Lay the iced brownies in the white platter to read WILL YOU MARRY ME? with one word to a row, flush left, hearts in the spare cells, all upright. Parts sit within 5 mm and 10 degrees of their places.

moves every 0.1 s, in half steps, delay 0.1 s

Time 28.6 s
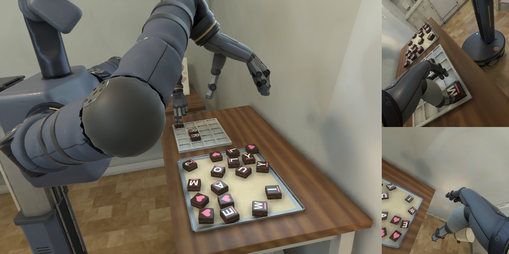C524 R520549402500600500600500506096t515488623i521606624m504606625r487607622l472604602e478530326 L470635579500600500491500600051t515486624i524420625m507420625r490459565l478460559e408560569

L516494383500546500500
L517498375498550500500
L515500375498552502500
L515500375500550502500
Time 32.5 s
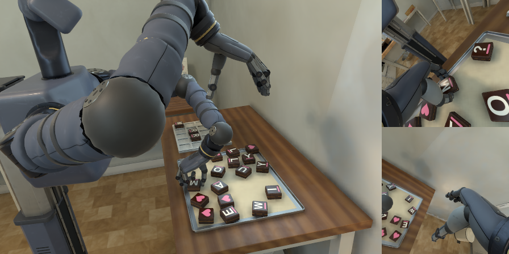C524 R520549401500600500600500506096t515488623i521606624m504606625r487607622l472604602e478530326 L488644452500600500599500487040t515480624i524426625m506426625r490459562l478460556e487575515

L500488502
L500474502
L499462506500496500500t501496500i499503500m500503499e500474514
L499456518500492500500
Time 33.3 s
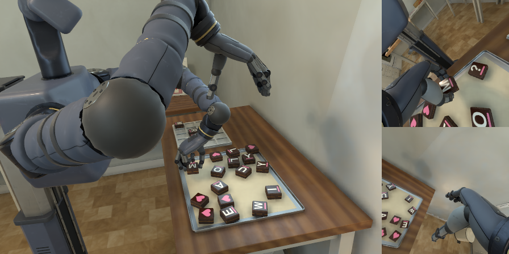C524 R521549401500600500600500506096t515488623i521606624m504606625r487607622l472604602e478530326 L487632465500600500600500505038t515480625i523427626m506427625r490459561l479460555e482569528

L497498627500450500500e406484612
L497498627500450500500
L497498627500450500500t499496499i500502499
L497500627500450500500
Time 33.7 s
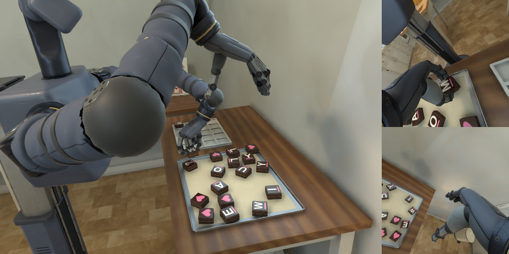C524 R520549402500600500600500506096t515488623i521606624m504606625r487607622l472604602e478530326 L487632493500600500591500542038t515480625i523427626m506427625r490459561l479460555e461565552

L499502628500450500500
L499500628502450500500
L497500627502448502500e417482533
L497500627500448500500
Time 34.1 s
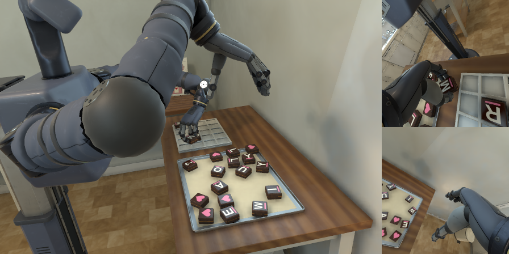C524 R520549402500600500600500506096t515488623i521606624m504606625r487607622l472604602e478530326 L486632521500600500568500573037t514479624i523427625m506427625r490459561l479460555e438564564

L499500628500450500500
L497500627502450500500
L497500627502450500500
L499502626502450500500t501495500i500502500m500503500
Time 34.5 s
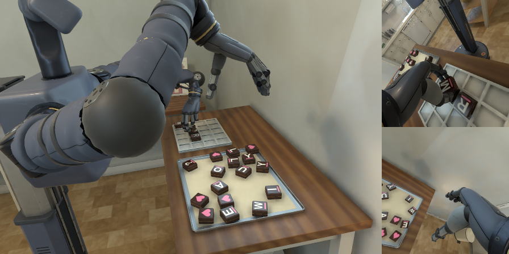C524 R520549401500600500600500506096t515488623i521606624m504606625r487607622l472604602e478530326 L485632549500600500534500594037t514479624i523427625m506427625r490459561l479460555e424562568

L499504624502450500500
L498506619502454500500
L497506601500460500500
L499506579500468498500
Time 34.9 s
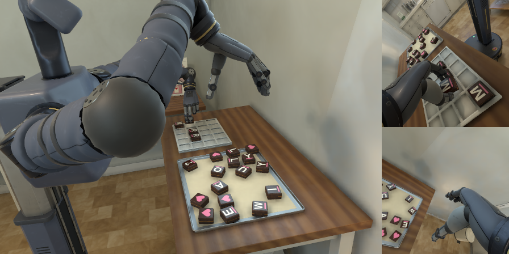C524 R520549401500600500600500506096t515488623i521606624m504606625r487607622l472604602e478530326 L484633576500600499498501600037t515479625i524427625m506427626r490459561l479460555e420562569

L501506553502480498500
L501504529502488500500
L500502510
hold
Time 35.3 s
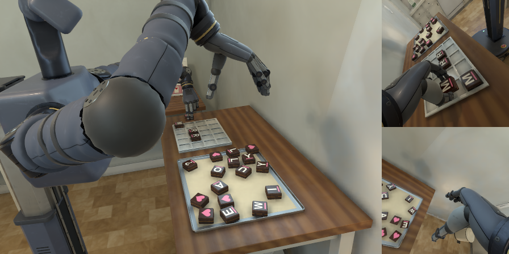C524 R520549401500600500600500506096t515488623i521606624m504606625r487607622l472604602e478530326 L483634587500600499483501599037t515479625i524427625m506428626r490459561l479460555e423563568

hold
L500516498502502500500
L500532498502504500500
L500540498e519506497
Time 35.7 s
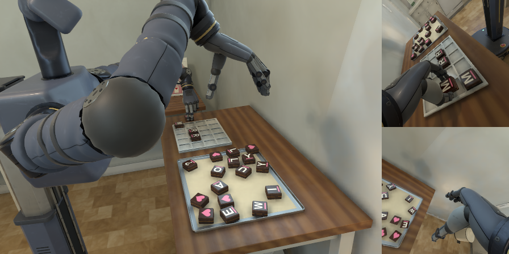C524 R520549401500600500600500506096t515488623i521606624m504606625r487607622l472604602e478530326 L483636586500600500485500599036t515479625i524427625m506428626r490459561l479460555e424564568

L500538500t500497499m500502499
L502524500t500499500i500501500m500501500
L500512502t500501500i500499500m500499500
Lt500502500i500497500m500497500
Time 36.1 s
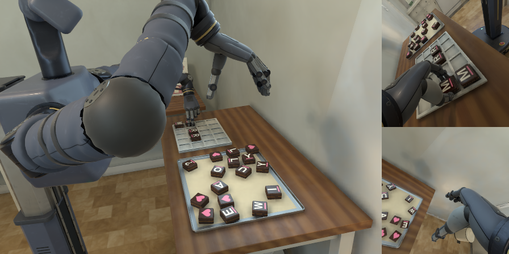C524 R521549402500600500600500506096t515488623i521606624m504606625r487607622l472604602e478530326 L484643587500600500485500599037t515480625i524427625m506427626r490459561l479460555e427566567

Lt500503500i500496500m500496500
Lt500504500i500495500m500496500
Lt500504500i500497500m500497500r500500502l500500502
Lr500501503
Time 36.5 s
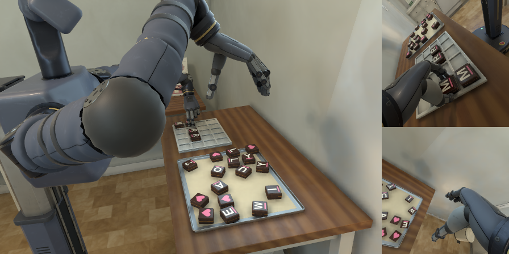C524 R520549401500600500600500506096t515488623i521606624m504606625r487607622l472604602e478530326 L484643587500600501485499599046t515483625i524422625m506423625r490459561l479460555e428566567

L498498498r500501503
L498490498l500500502
L500478498r500500502
L503468494
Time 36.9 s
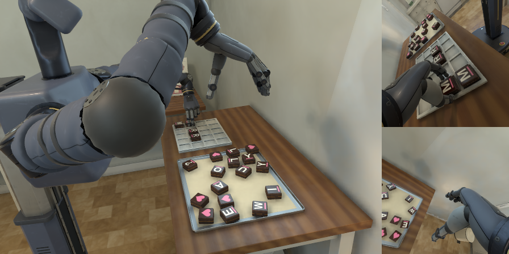C524 R520549401500600500600500506096t515488623i521606624m504606625r487607622l472604602e478530326 L484642586500600500485500599048t515485625i524422625m506422625r490460564l479460558e427565568

L507464485t500502500i500497500m500497500l500500501
L515466460498502500500
L525472435498504500500i500498500
L533484412500504500500
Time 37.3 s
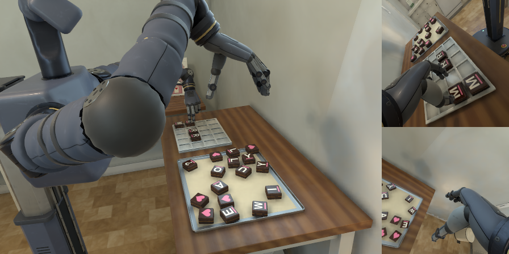C524 R520549402500600500600500506096t515488623i521606624m504606625r487607622l472604602e478530326 L486635580500600500486500599052t514486625i524419625m506419625r490460566l479460559e423563568

L542492398500504500500
L543498392500506500500
L543500388500506500500
L543500388498506500500e533496495
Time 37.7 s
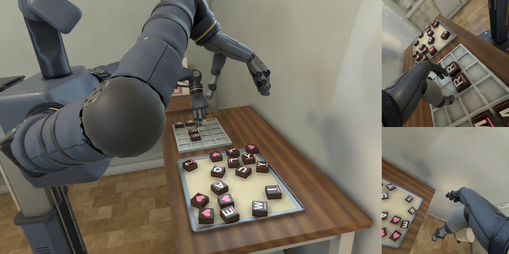C524 R520549401500600500600500506096t515488623i521606624m504606625r487607622l472604602e478530326 L495633558500600501490499600053t514487625i524419625m506419625r490460566l479460559e423562568

L545500390498506500500
L545498390
L543500390500504500500
L543500390500506500500
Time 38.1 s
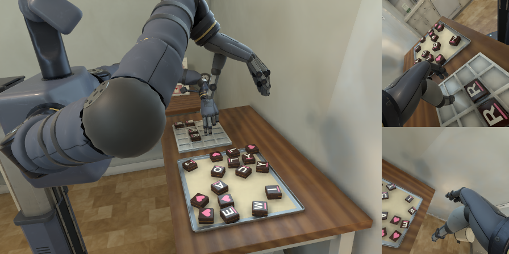C524 R520549401500600500600500506096t515488623i521606624m504606625r487607622l472604602e478530326 L506633534499600500494499600053t514487625i524419625m506419625r490460566l479460559e432563567

L543500390498506498500
L543502390498506498500e566502471
L543502390500506500500
L543504392500504500500
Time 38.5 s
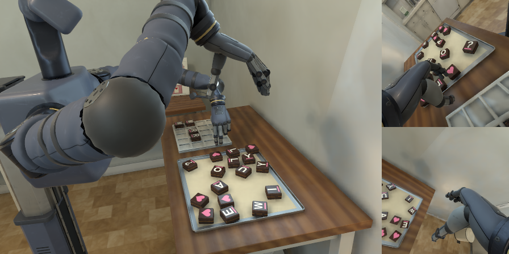C524 R520549402500600500600500506096t515488623i521606624m504606625r487607622l472604602e478530326 L516634509500600500499500600053t514487625i524419625m506419625r490460566l479460559e446564561

L542510398498504500500
L535512413498504500500e558510455
L526512429500504498500e549502460
L518508454
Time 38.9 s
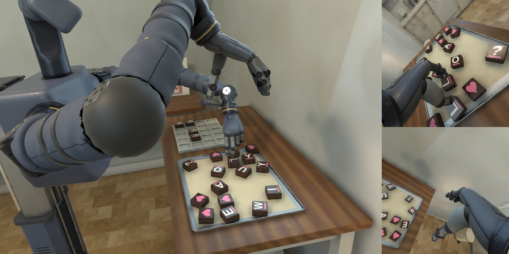C524 R521549401500600500600500506096t515488623i521606624m504606625r487607622l472604602e478529326 L524636488499600500502500600053t514487625i524419625m506419625r490460566l479460559e462566551

L508504475
L504502490
hold
hold
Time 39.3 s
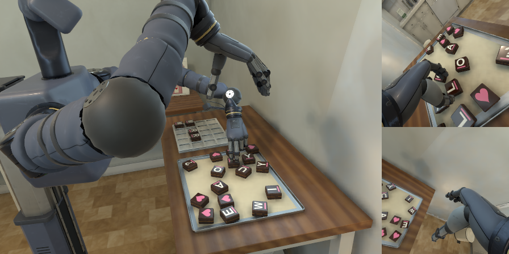C524 R520549401500600500600500506096t515488623i521606624m504606625r487607622l472604602e478530326 L526637483500600500503500600053t514487625i524419625m506419625r490460566l479460559e467567547

hold
L500512500
L500524500t501497500i500504500m500504500
L500530500t501495500i500502500m500502500
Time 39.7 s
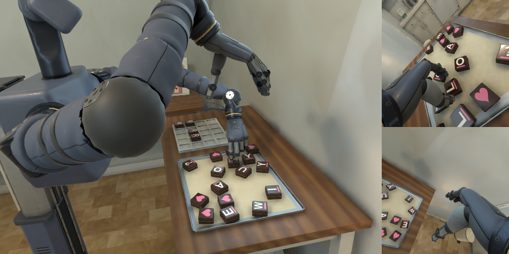C524 R520549401500600500600500506096t515488623i521606624m504606625r487607622l472604602e478530326 L526639483500600500503500600053t514487625i524419625m506419625r490460566l479460559e467567547

L500526500t500496500i500503500m500503500
L500520500t500495500i500505500m500505500
L500510500t500496500m500505500
L500504500t500496500i500505500m500505500
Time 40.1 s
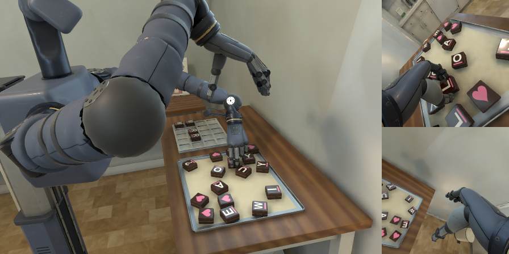C524 R520549401500600500600500506096t515488623i521606624m504606625r487607622l472604602e478530326 L526644483500600500503500600042t515482625i524424625m506424626r490460566l479460559e467570546

L500504502i500501500m500501500
Lt500496499m500501499r500500498l500500498
Lr500500497
Lt500495499i500503499m500504499l500500497
Lr499500497
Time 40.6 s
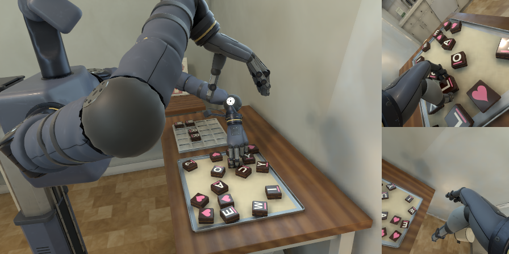C524 R520549401500600500600500506096t515488623i521606624m504606625r487607622l472604602e478530326 L526644483500600500503500600040t515480624i524425626m506425625r491459564l478460558e467571546

hold
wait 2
L500498500
L500488500
L500474502
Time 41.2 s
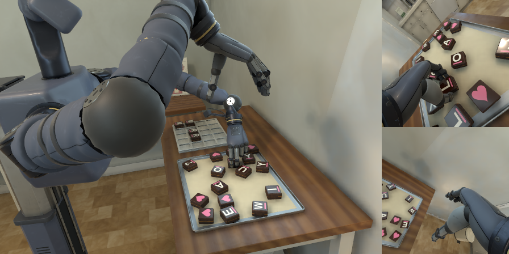C524 R520549401500600500600500506096t515488623i521606624m504606625r487607622l472604602e478530326 L526644483500600500503500600038t515480624i524426625m506427625r490460561l478460556e467571546

L499460508
L497454518500498500500e489474514
L494458546500496500500e478474525
L491466576500494502500e462482534
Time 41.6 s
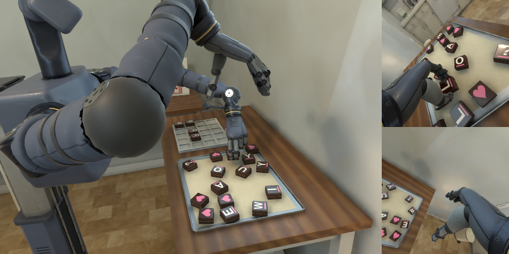C524 R520549401500600500600500506096t515488623i521606624m504606625r487607622l472604602e478530326 L526635486500600500502500600038t515479624i524427625m506427625r490460561l478460556e465567548

L489480604500492500500e446490542
L487492622500490500500e445496539
L486500630500488502500e448502534
L488502630500488500500e453498528
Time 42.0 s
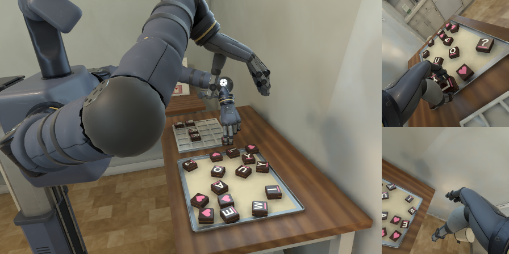C524 R520549402500600500600500506096t515488623i521606624m504606625r487607622l472604602e478529326 L523632510500600500495500600038t515479624i524427625m506427625r490460561l478460556e455564557

L486504628500490500500e462498522
L487504622500490500500e471502515
L490506606502492500500e480504509
L492508584502494500500e489504504
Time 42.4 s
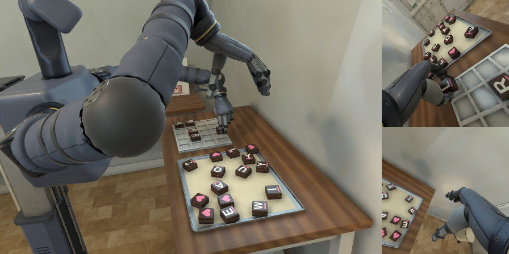C524 R520549401500600500600500506096t515488623i521606624m504606625r487607622l472604602e478530326 L520633538500600499486501599038t515479624i524427625m506427625r490460561l478460556e446564562

L495506554e500500500
L497502528500498500500
L498502510t501496500m500501500r500499499l501499499
hold
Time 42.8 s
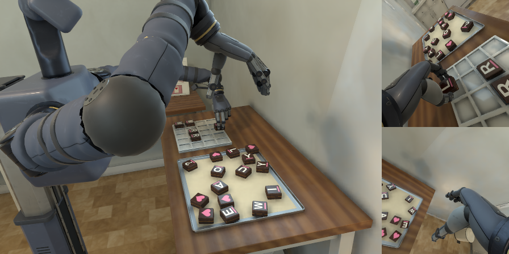C524 R520549401500600500600500506096t515488623i521606624m504606625r487607622l472604602e478529326 L519634548500600499484501599038t515479624i524427625m506427625r490460561l478460556e444565562

hold
hold
L502516500502502500500
L502532500502504500500
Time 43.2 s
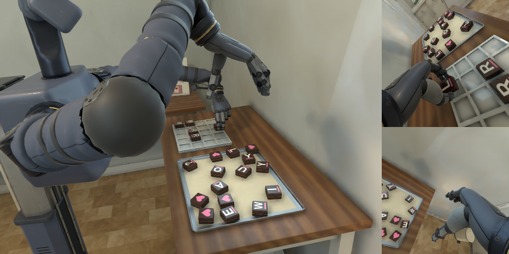C524 R520549401500600500600500506096t515488623i521606624m504606625r487607622l472604602e478529326 L519634548500600500484500599037t515479625i524427625m506427625r490459560l479459555e444565562

L500540500
L500540498t500497499
L500526500t500499500i500501500m500501500
L500510500t500501500i500499500m500499500
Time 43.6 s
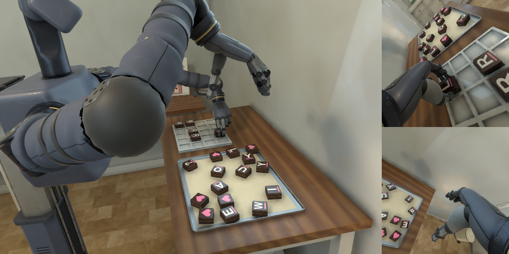C524 R521549401500600500600500506096t515488623i521606624m504606625r487607622l472604602e478529326 L519643548500600500486499599038t515479624i524427625m506427625r490459560l479459555e447568560

L500502500t500502500i500498500m500498500
Lt500503500i500496500m500496500
Lt500504500i500496500m500496500
Lt500504500i500499500r500500501l500500501
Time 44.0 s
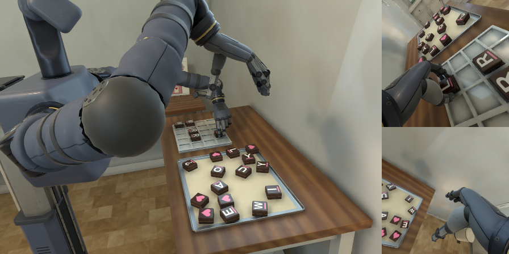C524 R520549401500600500600500506096t515488623i521606624m504606625r487607622l472604602e478529326 L519643548500600501486499599043t515482624i524423625m507423625r490459560l479459555e447569560

Lr500500502l500500502
L498490500
L498478500l500501501
L501468492i500499500r500500502l500501501
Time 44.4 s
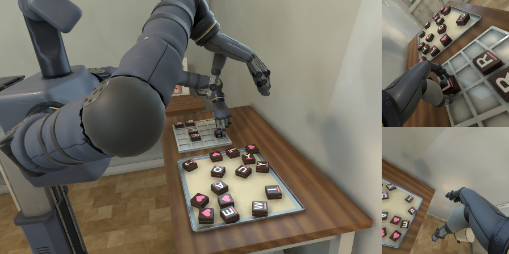C524 R520549401500600500600500506096t515488623i521606624m504606625r487607622l472604602e478529326 L519642548500600501486499599048t515485624i524423625m507422625r490459562l478460557e447569560

L505462481498502500500t500503500i500496500m500497500l501501502
L511464457r500500502
L520472430500504500500t500502500m500498500r500500502
L527484403l500500501e526490488
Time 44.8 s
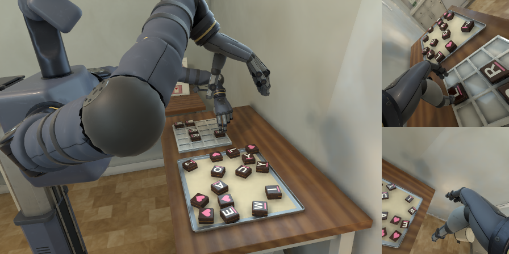C524 R520549402500600500600500506096t515488623i521606624m504606625r487607622l472604602e478529326 L521635542500600500487500599053t515487624i524420625m507419625r490459564l479461558e446566561

L532494386500504500500r500501501e538492480
L533498378500506500500e549498472
L533498376500506500500e552502466
L533500378500506500500e553504460
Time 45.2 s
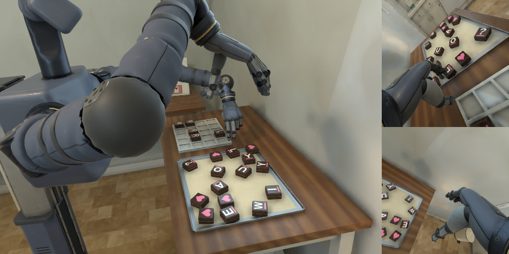C524 R520549401500600500600500506096t515488623i521606624m504606625r487607622l472604602e478530326 L528633517500600500491500600053t515487624i524419625m507419625r490460566l478461559e454565557

L533500378498506500500e559506453
L533500378498506500500e558504447
L533500380500506500500e563502438
L533500378500506500500e558502433
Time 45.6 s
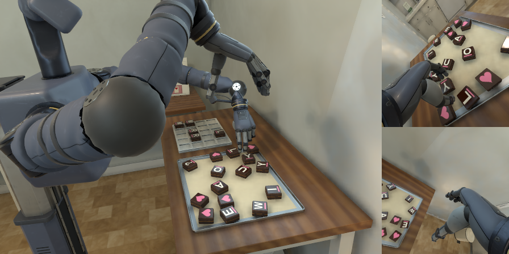C524 R520549402500600500600500506096t515488623i521606624m504606625r487607622l472604602e478529326 L536633490500600500496500600053t515487624i524419625m507419625r490460566l478461559e467566547

L533500378500504500500e555506426
L533498378500504498500e557506416
L531502379500506498500e554508408
L530508381498506500500e547512402
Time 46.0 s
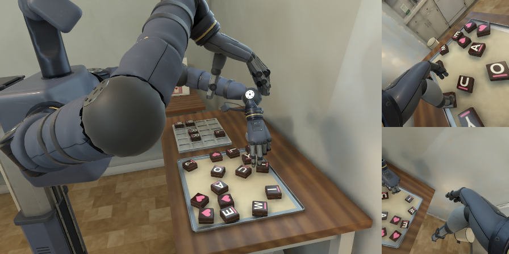C524 R520549401500600500600500506096t515488623i521606624m504606625r487607622l472604602e478529326 L544633463500600501500499600053t515487624i524419625m507419625r490460566l478461559e481567530

L532510386498504500500e537514399
L527510403500504498500e531514404
L519510422500504498500e520512416
L513510449
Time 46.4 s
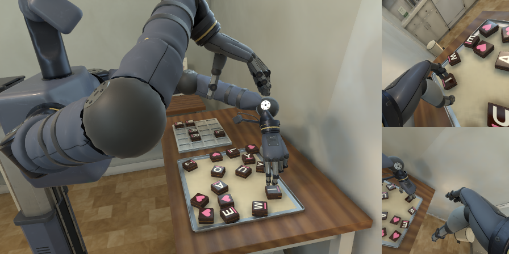C524 R521549401500600500600500506096t515488623i521606624m504606625r487607622l472604602e478530326 L550636440499600500503500600053t515487624i524419625m507419625r490460566l478461559e490569508

L507506473
hold
L500500498
hold
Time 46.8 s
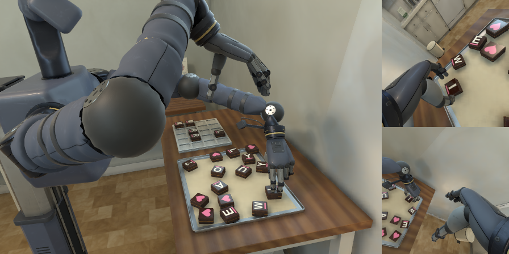C524 R520549401500600500600500506096t515488623i521606624m504606625r487607622l472604602e478530326 L552637434500600500504500600053t515487624i524419625m507419625r490460566l478461559e491571499

hold
L500512500
L500526502t500496500i500503501m500504500
L500530502i500502501m500502500
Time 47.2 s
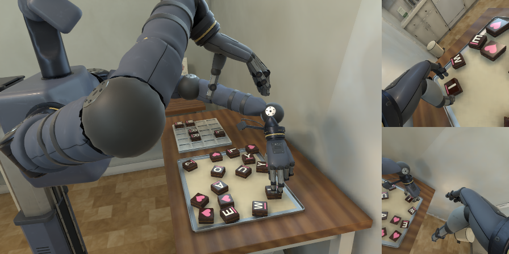C524 R520549401500600500600500506096t515488623i521606624m504606625r487607622l472604602e478530326 L552639434500600500504500600053t515487624i524419625m507419625r490460566l478461559e491572499

L502526500t500497500i500503500m500503500
L500520500t500496500i500505500m500505500
L498512500t500496500i500506500
L500504500t500496500i500505500m500505500
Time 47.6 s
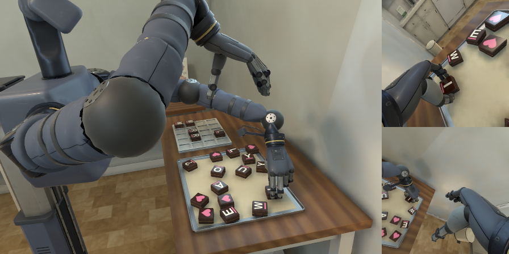C524 R521549401500600500600500506096t515488623i521606624m504606625r487607622l472604602e478530326 L552644434500600500504500600043t515483625i524424626m507425625r490460566l478461559e491575497

Lt500499500i500501500m500501500
Lt500496499i499502499m500501499r500500499l500500499
Lr500500497l500500498
L500502500t500495499i500503499m500503499l501500497
Li500503500m500503500r500500497
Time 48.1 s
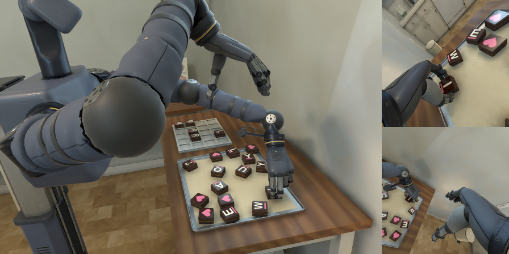C524 R520549401500600500600500506096t515488623i521606624m504606625r487607622l472604602e478530326 L552644434500600500504500600040t515481624i523426625m507426625r490460564l478461558e491576497

Lr500499498l500499498
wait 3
L500498502
L500488502
L500474502
